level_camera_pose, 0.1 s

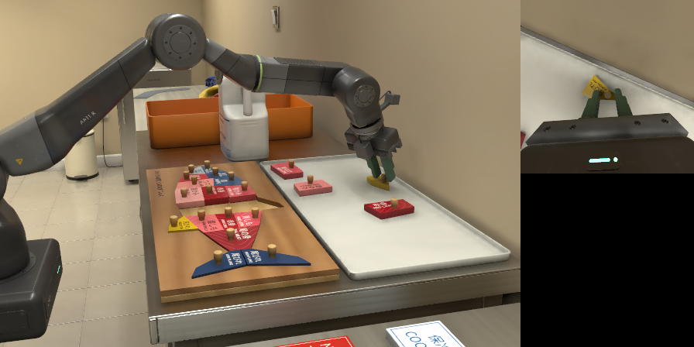R 267 379 1200, 34 89 30, 67 0 -74, 27. Base. Camera 417, -1 30 95, 100 2 0
R567595550534589530567500426027 B500500500

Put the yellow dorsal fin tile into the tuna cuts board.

hold
